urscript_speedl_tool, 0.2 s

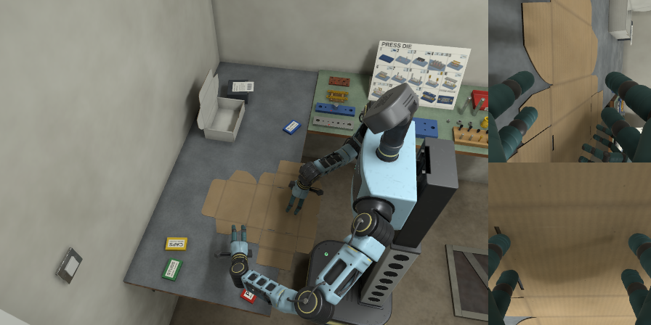R 131 1428 879, -23 97 6, -24 0 -97, 100, tips 19 -58 131, 19 58 131, -19 58 131, -19 -58 131. L -110 1376 688, -9 44 90, 12 -89 44, 60, tips 19 38 131, 19 -38 131, -19 -38 131, -19 38 131. Base. Camera 1462, -5 79 61, 100 6 0

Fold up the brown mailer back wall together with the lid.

speedl(in_tool([0.000, 0.000, 0.055, 0.00, 0.00, 0.00]), a=5) # right
rq_move(26) # right
set_thumb([0.000, 0.000, 0.000]) # right
set_index([0.000, 0.000, 0.000]) # right
set_middle([0.000, 0.000, 0.000]) # right
set_ring([0.000, 0.000, 0.000]) # right
speedl(in_tool([0.004, 0.000, 0.011, -0.68, 0.08, -0.18]), a=5) # left
rq_move(118) # left
set_thumb([0.000, 0.000, 0.000]) # left
set_index([0.000, 0.000, 0.000]) # left
set_middle([0.000, 0.000, 0.000]) # left
set_ring([0.000, 0.000, 0.000]) # left
set_base([0.000, 0.000, 0.00])
